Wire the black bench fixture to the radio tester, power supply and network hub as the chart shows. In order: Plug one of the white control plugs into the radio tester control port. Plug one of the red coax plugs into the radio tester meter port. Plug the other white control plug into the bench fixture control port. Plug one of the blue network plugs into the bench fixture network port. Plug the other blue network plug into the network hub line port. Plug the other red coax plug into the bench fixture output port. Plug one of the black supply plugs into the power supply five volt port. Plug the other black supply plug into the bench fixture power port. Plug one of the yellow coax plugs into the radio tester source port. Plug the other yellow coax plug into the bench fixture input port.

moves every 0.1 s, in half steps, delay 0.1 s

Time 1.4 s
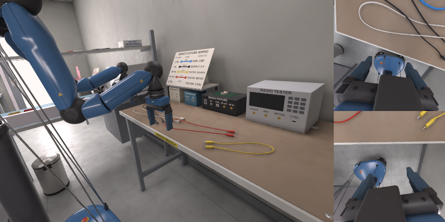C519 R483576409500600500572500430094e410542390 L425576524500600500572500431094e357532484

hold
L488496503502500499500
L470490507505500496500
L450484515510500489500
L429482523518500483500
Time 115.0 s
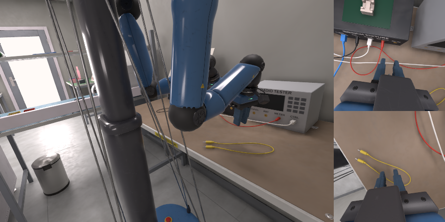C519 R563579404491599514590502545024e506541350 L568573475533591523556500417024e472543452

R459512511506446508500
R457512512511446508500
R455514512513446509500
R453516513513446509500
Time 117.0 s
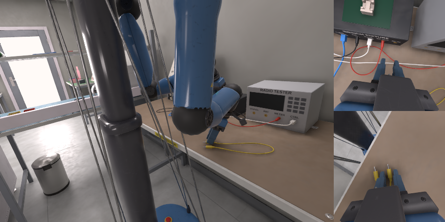C519 R535601411463592508522500597024e508540343 L568573475533591523556500417024e472543452

hold
hold
hold
hold
R499498498
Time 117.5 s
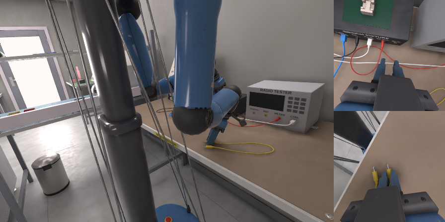C519 R535602411464593508522500597011e508540343 L568573475533591523556500417024e472543452

R502480499500502500500
R506458504497508499500
R517446512494522496500
R528442518490538494500
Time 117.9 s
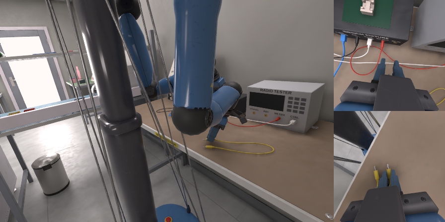C519 R535597411464593509525501597011e508540343 L568573475533591523556500417024e472543452

R536448521487548491500
R536458521487552491500
R536468521489552492500
R536474521491554491500
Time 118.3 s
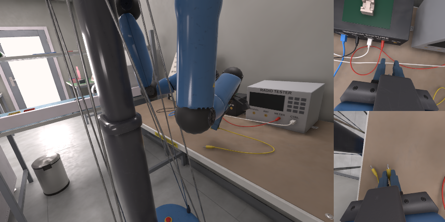C519 R543586416474596511557506582011e511541346 L568573475533591523556500417024e472543452

R536478521491554491500
R537480522493554490500
R537484522496554491500
R536488521497554493500
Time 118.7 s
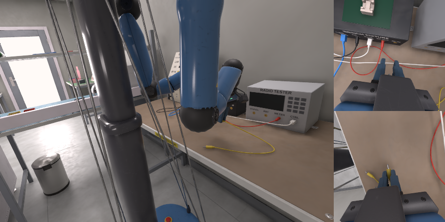C519 R551581421486598513586505551011e514542349 L568573475533591523556500417024e472543452

R536490521498556492500
R538492520500556491500
R539494521503554492500
R539498521506554493500
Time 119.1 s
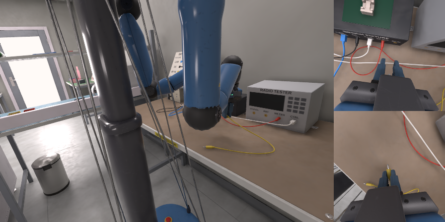C519 R559579425498599516599500510011e517543353 L568573475533591523556500417024e472543452

R540500523506554493500
R540500523508554494500
R541502525510554493500
R543504526510554493500
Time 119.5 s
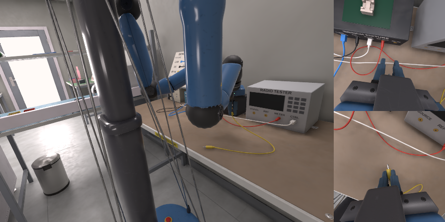C519 R568579431510598518595496468011e519543356 L568573475533591523556500417024e472543452

R546506527513554494500
R549512530515552495500
R558520534516548492500
R567526539514540493500
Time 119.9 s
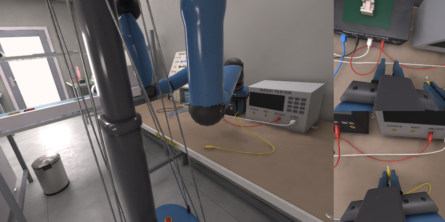C519 R579580437523595521574497432011e522543360 L568573475533591523556500417024e472543452

R569534543509522496500
R563538541
R548534532
R532524520500500500500
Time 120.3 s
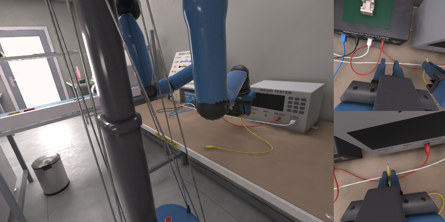C519 R593588446530593522559500419011e528543370 L568573475533591523556500417024e472543452

R515510508
hold
hold
R498500501
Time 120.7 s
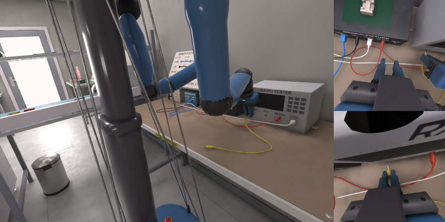C519 R598591449530593522559500419011e531542373 L568573475533591523556500417024e472543452

hold
R507498506
R511498510
R513498509
